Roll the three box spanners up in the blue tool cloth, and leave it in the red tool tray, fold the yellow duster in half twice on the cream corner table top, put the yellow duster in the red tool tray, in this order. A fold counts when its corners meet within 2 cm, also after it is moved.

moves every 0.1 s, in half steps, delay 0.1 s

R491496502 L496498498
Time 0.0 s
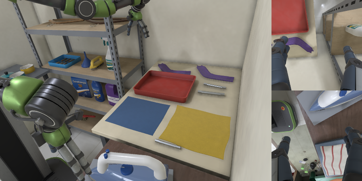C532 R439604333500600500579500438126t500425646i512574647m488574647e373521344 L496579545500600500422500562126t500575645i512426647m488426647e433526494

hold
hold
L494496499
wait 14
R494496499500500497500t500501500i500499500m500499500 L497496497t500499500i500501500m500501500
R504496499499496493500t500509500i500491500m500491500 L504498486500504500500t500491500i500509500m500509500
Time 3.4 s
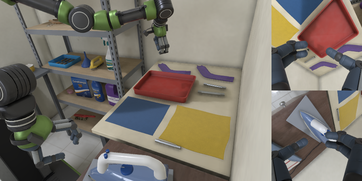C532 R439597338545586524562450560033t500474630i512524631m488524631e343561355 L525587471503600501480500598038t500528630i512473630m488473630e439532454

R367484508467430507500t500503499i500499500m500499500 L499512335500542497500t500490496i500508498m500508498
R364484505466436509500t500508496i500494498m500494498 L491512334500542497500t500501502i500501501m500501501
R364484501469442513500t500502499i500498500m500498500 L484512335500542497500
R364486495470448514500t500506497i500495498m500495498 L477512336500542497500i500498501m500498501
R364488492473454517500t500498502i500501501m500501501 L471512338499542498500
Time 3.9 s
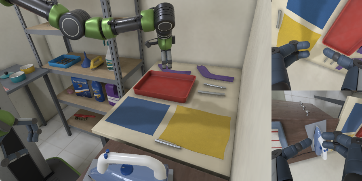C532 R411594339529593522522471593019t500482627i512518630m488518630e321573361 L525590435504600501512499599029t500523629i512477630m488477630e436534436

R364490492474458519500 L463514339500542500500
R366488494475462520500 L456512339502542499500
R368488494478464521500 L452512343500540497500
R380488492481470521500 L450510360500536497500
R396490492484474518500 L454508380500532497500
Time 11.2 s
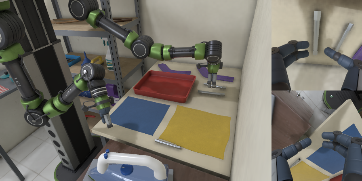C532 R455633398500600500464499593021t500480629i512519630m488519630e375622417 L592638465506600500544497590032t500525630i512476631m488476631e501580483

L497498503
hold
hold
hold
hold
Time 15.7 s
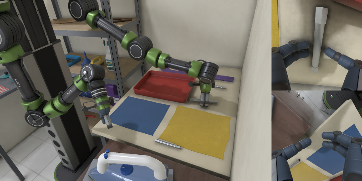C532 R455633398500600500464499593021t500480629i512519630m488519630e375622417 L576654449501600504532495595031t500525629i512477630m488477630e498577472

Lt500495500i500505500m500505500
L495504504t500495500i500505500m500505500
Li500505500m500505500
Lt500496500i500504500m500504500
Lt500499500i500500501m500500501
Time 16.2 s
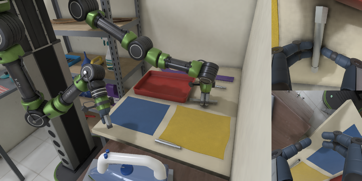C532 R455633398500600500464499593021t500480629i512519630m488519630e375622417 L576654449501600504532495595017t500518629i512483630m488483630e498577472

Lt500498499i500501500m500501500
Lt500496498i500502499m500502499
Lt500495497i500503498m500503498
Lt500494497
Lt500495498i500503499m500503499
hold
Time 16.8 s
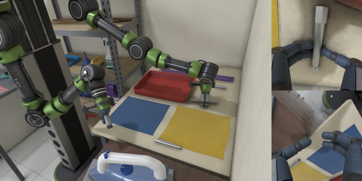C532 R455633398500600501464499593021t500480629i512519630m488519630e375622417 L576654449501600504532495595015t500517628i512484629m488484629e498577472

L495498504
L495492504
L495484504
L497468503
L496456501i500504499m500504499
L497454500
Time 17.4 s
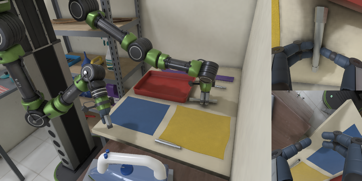C532 R455633398500600501464499593021t500480629i512519630m488519630e375622417 L576652449501600504532495595014t500515628i512485630m488485630e497579473

L496460501
Lt500496498
L497486503
hold
L498496501
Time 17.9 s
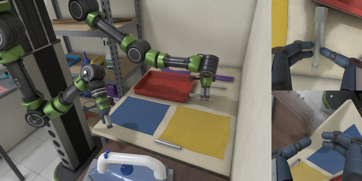C532 R455633398500600500464499593021t500480629i512519630m488519630e375622417 L576645449501600504532496595013t500516628i512485630m488485630e496582474

hold
L497496500
L493488501t500497499
L487478500m500503499
L470468498500508500500
L452462498498520501500i500502499m500502499
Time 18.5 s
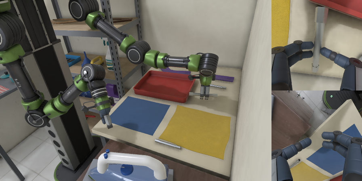C532 R455633398500600500464499593021t500480629i512519630m488519630e375622417 L575643449501600504532496595014t500516629i512485630m488485630e495583474

L427468496498540501500t500497499
L405476495498556501500
L386488493500572503500
L378494494498580501500
L377496492498584501500
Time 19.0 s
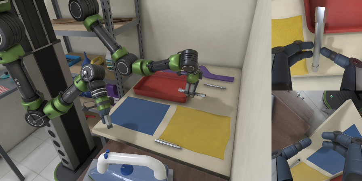C532 R455633398500600501464499593021t500480629i512519630m488519630e375622417 L557638447501600503564497577014t500516629i512485630m488485630e479601480

L377498492500586500500
L377498492500586500500
L377500492500586500500
L377500492498586501500
L378500494497586500500
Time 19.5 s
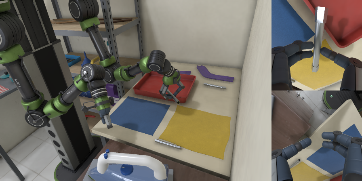C532 R455633398500600501464499593021t500480629i512519630m488519630e375622417 L530638445503600501597497522014t500516629i512485630m488485630e454616492

L376500493499584498500
L376502493499582498500
L377508492500572500500
L383516493500560500500
L387530492500538500500
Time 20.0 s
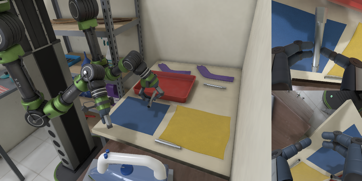C532 R455633398500600501464499593021t500480629i512519630m488519630e375622417 L504639443504600499593496463014t500516629i512485630m488485630e435622507

L397542494498520501500
L417550496498508501500
L441552497
L466546499
L484536500t500498499m500501500
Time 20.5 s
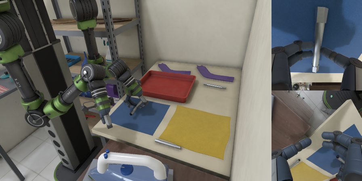C532 R455633398500600501464499593021t500480629i512519630m488519630e375622417 L485649442504600498587496451014t500516629i512485630m488485630e425622520

L496522501t500499500i500501500
Lt500501500i500499500m500499500
Lt500502500i500498500m500498500
L498500501t500503500i500496500m500496500
Lt500504500i500496500m500496500
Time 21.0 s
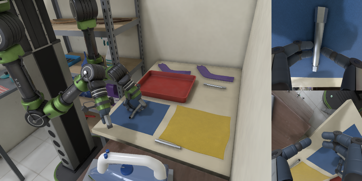C532 R455633398500600501464499593021t500480629i512519630m488519630e375622417 L484653442504600498587496451017t500518630i512484630m488484630e424622523

hold
hold
hold
hold
L497492500
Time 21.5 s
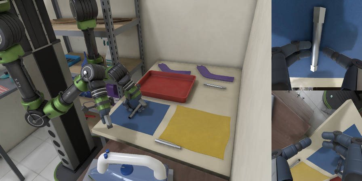C532 R455633398500600501464499593021t500480629i512519630m488519630e375622417 L484653442504600498587496451024t500521630i512480631m488480631e424622523

L498484501i500499500
L504466502
L512450505m500499500
L537440514
L565438522500498500500
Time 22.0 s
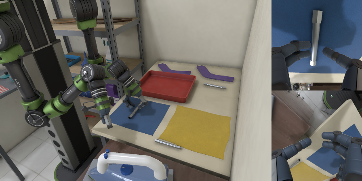C532 R455633398500600500464499593021t500480629i512519630m488519630e375622417 L485648442504600498587496451024t500521630i512479631m488480631e425622521

L593442532500496500500
L613450540500492500500t500503500i500498500m500498500
L625464545500484497500
L629476547500472497500
L632488547500460497500
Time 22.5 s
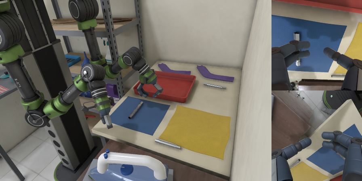C532 R455633398500600501464499593021t500480629i512519630m488519630e375622417 L508636450504600498590496456029t500524630i512478631m488478631e432622511

L632496547500450497500
L633502546500444497500
L633504546499442496500
L633504546499442496500
L633504546499442496500
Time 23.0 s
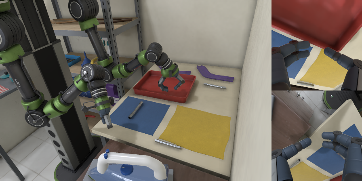C532 R455633398500600500464499593021t500480629i512519630m488519630e375622417 L534636459505600499599495489030t500524630i512477631m488478631e448620502

L633504546499442496500
L633504546499440496500
L633504546498440494500
L632504544496442495500
L632504544496442495500
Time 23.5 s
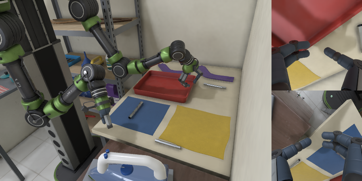C532 R455633398500600500464499593021t500480629i512519630m488519630e375622417 L567637470507600500593494537030t500524630i512477631m488478631e469612496

L634504543498442494500
L634502543498442494500
L627502541498446494500
L603502534499456496500
L574500524499466496500
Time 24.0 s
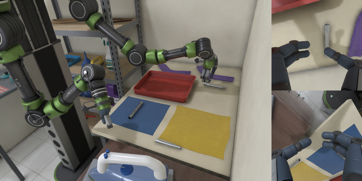C532 R455633398500600500464499593021t500480629i512519630m488519630e375622417 L596638480509600501570493572030t500524630i512477631m488478631e494594493

L540500514
hold
hold
L499496498
hold
L499500498
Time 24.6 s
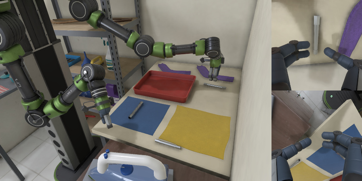C532 R455633398500600500464499593021t500480629i512519630m488519630e375622417 L603639483510599502561493579030t500524630i512477631m488478631e504582492

L497508500500498500500
L497522500
L497540500
L497556500
L497560500
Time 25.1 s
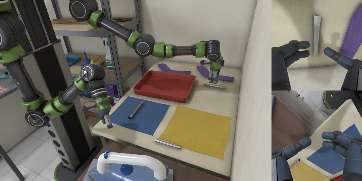C532 R455633398500600500464499593021t500480629i512519630m488519630e375622417 L604644483510600502560493580030t500524630i512477631m488478631e504580492

L497554500
L497538500499500498500
L494526499t500495500i500504500m500504500
L496512501i500505500m500505500
L496504501t500495500i500505500m500505500
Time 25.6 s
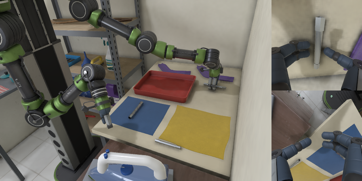C532 R455633398500600500464499593021t500480629i512519630m488519630e375622417 L604654483510599501560493580026t500522630i512479630m488479631e507576491

Lt500495500i500504501m500505500
Lt500495500i500504501m500505500
Lt500495500i500504501m500505500
Lt500495500i500504501m500505500
Lt500499499i500500501m500501499
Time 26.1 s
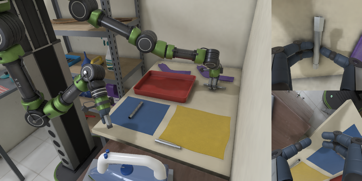C532 R455633398500600500464499593021t500480629i512519630m488519630e375622417 L604654482510599501560493580014t500516630i512484630m488485631e507575491

Lt500497498i500501500m500502499
Lt500495496i500502498m500503497
Li500503499m500504498
Lt500495497i500503499
L496498501
L496492501
L494484502
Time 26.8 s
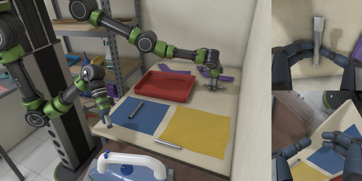C532 R455633398500600500464499593021t500480629i512519630m488519630e375622417 L604654482510599501560493580011t500514628i512485629m488486630e507575491

L496468501
L496456501t500498500
L496454501
L496460501t500498500i500503499m500503498
L497472500t500497499m500504498
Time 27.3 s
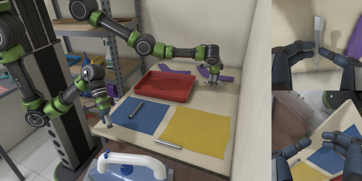C532 R455633398500600500464499593021t500480629i512519630m488519630e375622417 L603647483510599501560493580009t500513628i512487629m488487630e505580492

Li500503499
hold
Lt500497499
hold
L496496501
L492488499
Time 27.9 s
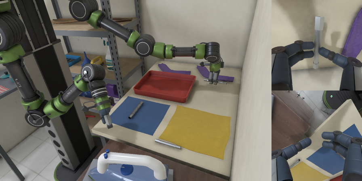C532 R455633398500600500464499593021t500480629i512519630m488519630e375622417 L603645483510599501560493580008t500512628i512487630m488487630e504581492

L483480496t500498499
L467468491500504500500t500498500
L449462485500510500500
L422466481501522502500
L402476475504532502500t500498499i500502499m500503499
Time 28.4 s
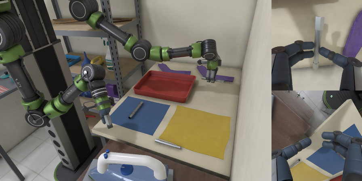C532 R455633398500600500464499593021t500480629i512519630m488519630e375622417 L598640481510599501563493577008t500513629i512487630m488487630e499587492

L384488469504542502500
L374494463504548502500
L370496461503552503500
L369498463503554503500m500503498
L370498464503554503500
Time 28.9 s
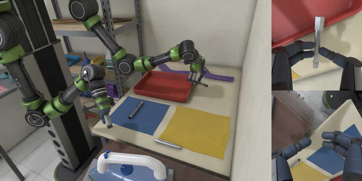C532 R455633398500600500464499593021t500480629i512519630m488519630e375622417 L572638474509600500585492552008t500513629i512487630m488488631e477607495

L370500464503554503500
L370500461503554503500
L370500461503554503500
L372500463503552503500
L372500463503552503500
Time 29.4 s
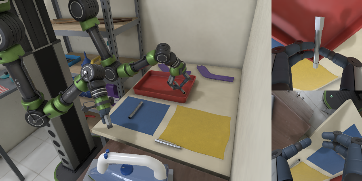C532 R455633398500600501464499593021t500480629i512519630m488519630e375622417 L544638465508600499599493514008t500513629i512487630m488488631e455618500

L370500461503554503500
L370500461501554504500
L370500461500554503500
L372500463500552503500
L372504463500548503500
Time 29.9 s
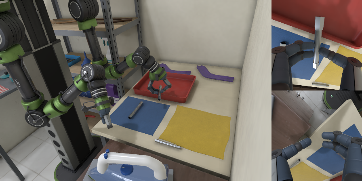C532 R455633398500600501464499593021t500480629i512519630m488519630e375622417 L516638457506600499596494474008t500513629i512487630m488488631e436622509

L374508463500542503500
L377516464500532503500
L383524464500520503500
L390534466
L401540470
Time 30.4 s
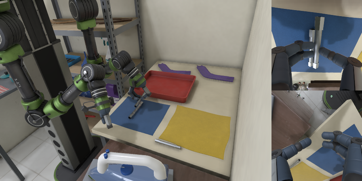C532 R455633398500600501464499593021t500480629i512519630m488519630e375622417 L489641449504600498587495451008t500513629i512487630m488488631e424622520

L423544478
L445546486
L468540493
L485532497t500499500
L494520499i500501500m500501500
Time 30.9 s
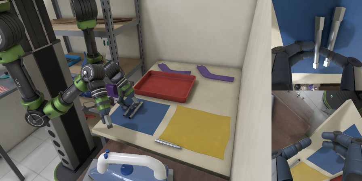C532 R455633398500600501464499593021t500480629i512519630m488519630e375622417 L476651445504600498587496450008t500513629i512487630m488488631e422621529

L498510501t500501500i500499500m500499500
L500504500t500502500i500498500m500498500
Lt500504500i500496500m500496500
Lt500505500i500495500m500495500
Lt500506500i500495500m500495500
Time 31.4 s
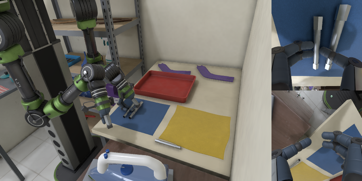C532 R455633398500600501464499593021t500480629i512519630m488519630e375622417 L476653445503600498587496450014t500515629i512484630m488485631e421621530

Li500498500
L498498501
Lt500501500
R501500502
R517500496500506500500 L498494501
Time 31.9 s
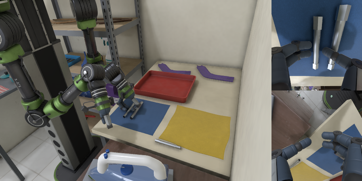C532 R455633398500600501464499593021t500480629i512519630m488519630e375622417 L476653445503600497587496450022t500520629i512481630m488481631e421621530

R540504488500516500500t500498500i500502500m500502500 L498486501
R573508479497528500500 L500468503500496500500
R601512472497538500500i500502500m500502500 L503454510500488500500
R623514467496546498500 L513448531500464500500
R630514463496548498500 L520452556498438501500
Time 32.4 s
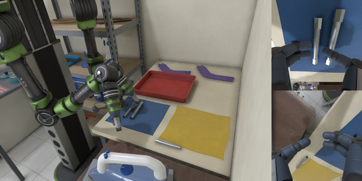C532 R468635394499600500481500598025t500478629i512521631m488521631e387622417 L476647446504600497589496454022t500520629i512481630m488481631e422621528

R633514464496550498500 L523462582497410503500
R631514465496548498500 L521470599497390503500
R630514463495548497500 L518476604496380501500
R629514464496548495500 L518476601492378496500
R620514466497546497500 L533470587483382486500
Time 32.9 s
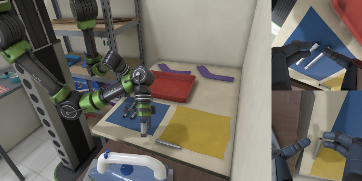C532 R498639386499600497518503598026t500478629i512521631m488521631e417613413 L481640465504600497597497525022t500520629i512481630m488481631e420621528

R605512471497540497500 L553462571473386473500
R573508479499528498500 L572454553461392462500
R541502487499516498500 L580452538449398457500
R513500494499508498500 L576454518437404458500
R502498499 L567458500427410464500
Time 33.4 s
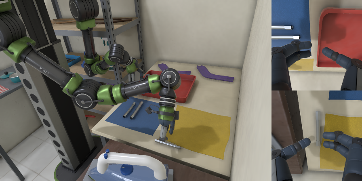C532 R516641381499600496541504591026t500478629i512521631m488521631e438598410 L495631477534593482546500589022t500520629i512481630m488481631e417621527

L551466474416416476500
L536474452407424488500
L516480438403428505500
L500484430400430517500
L483486429402432531500
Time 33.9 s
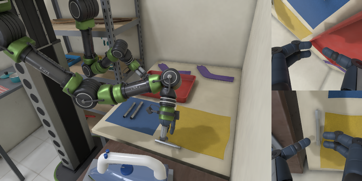C532 R516641381499600495542504591026t500478629i512521631m488521631e439598410 L505624469561568459492557582022t500520629i512481630m488481631e416621525

L469490430406434543500
L455492436413434558500
L445496442421434567500
L435498452430434578500
L427500461439436586500
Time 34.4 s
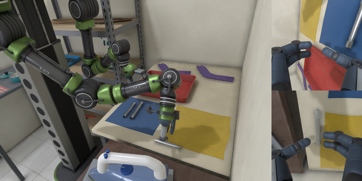C532 R516641381500600495541504591026t500478629i512521631m488521631e439598410 L497623454563560450438577514022t500520629i512481630m488481631e415621524

L421500477451436595500
L420500491463436597500
L429504511477430599500
L441508533492424594500
L464514558506416586500
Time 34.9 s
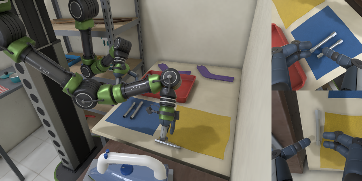C532 R516641381500600495541504591026t500478629i512521631m488521631e439598410 L481624452538581456412517456022t500520629i512481630m488481631e414621524

L487522578516408577500
L506528593528400565500
L520530600533396556500
L533526597531392544500
L540520586526394535500
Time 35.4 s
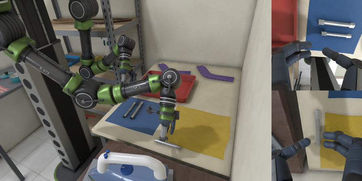C532 R516641381500600495541504591026t500478629i512521631m488521631e439598410 L480629470510599487463491407022t500520629i512481630m488481631e412621521

L542512564518410522500
L536506541510432510500
L524502519504460502500
hold
L501498502502494499500
